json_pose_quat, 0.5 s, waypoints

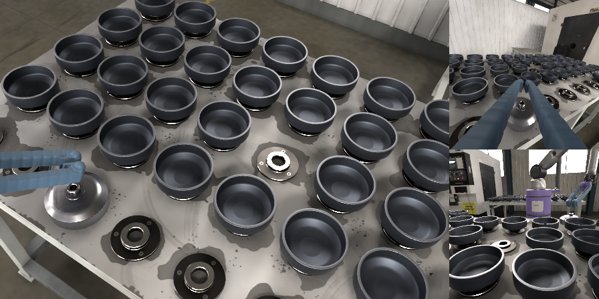R 550 262 963, 80 -48 -36, -51 -86 0, 6. Camera 235 -275 1706, 57 29 -77, 52 -85 7
{"arm": {"position": [0.550, 0.262, 0.963], "rotation": [0.152, 0.795, -0.218, 0.545], "gripper": 0.006}}

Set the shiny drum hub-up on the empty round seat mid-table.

{"arm": {"position": [0.548, 0.261, 0.908], "gripper": 0.064}}
